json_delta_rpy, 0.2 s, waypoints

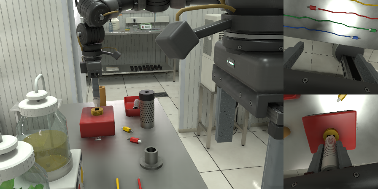R 670 -256 1021, -1 0 -100, -18 98 0, 25. L 435 413 1160, 0 0 -100, 0 -100 0, 110. Base. Camera 559 657 1323, -6 -94 -33, -100 7 -2

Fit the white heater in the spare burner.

{"right": {"position": {"x": -0.2, "y": 1.3, "z": -0.5}, "rotation": {"roll": 0.0, "pitch": -0.1, "yaw": -24.6}, "grip": 0.18}, "left": {"position": {"x": -0.2, "y": 0.5, "z": 0.0}}, "base": {"forward": 0.1, "left": 0.0, "turn_left": 0.0}}
